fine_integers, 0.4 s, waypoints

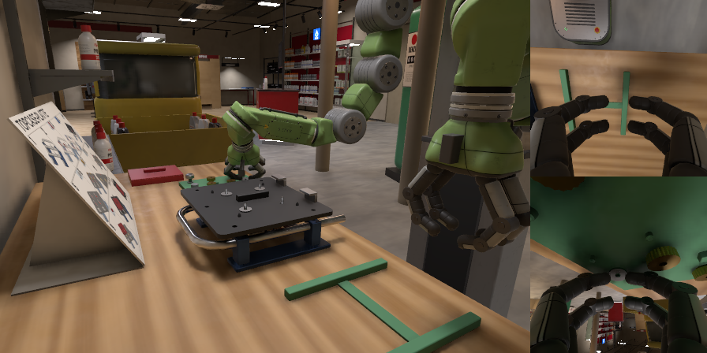R 406 -397 15, -30 -57 -77, 89 -46 0, 17, tips 18 -17 131, 18 16 131, -18 15 131, -18 -15 131. L 433 310 113, 0 0 -100, -1 100 0, 24, tips 18 20 131, 18 -20 131, -18 -20 131, -18 20 130. Base. Camera 818 536 302, -44 -85 -28, -89 46 0
40600,-39742,1451,22749,13765,-8307,1739,1843,-1706,13120,1842,1633,13118,-1842,1505,13078,-1842,-1493,13085,43259,31036,11275,-156,31408,33,2421,1842,2003,13061,1842,-2019,13065,-1842,-2001,13065,-1842,2043,13034,0,0,0

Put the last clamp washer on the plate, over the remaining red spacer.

40820,-38817,2789,22542,14196,-8093,169,1843,-1479,12905,1842,913,12809,-1842,1032,12776,-1842,-1022,12786,43276,31029,11269,-156,31410,36,2427,1842,2077,13007,1842,-2037,13094,-1842,-2075,13046,-1842,2102,13038,-8,-11,-1
